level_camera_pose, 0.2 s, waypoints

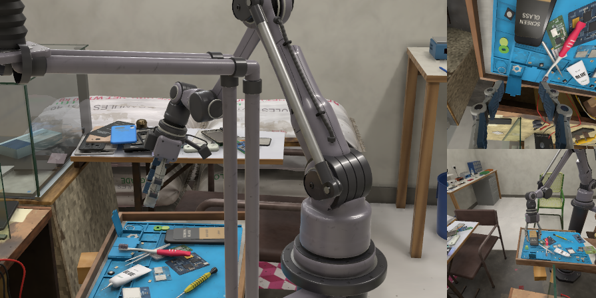R -172 582 1310, -35 93 -6, 15 -1 -99, 60. Camera 697, 0 34 94, 100 1 0
R457645578465593494515499401060

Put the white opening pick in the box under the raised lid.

done
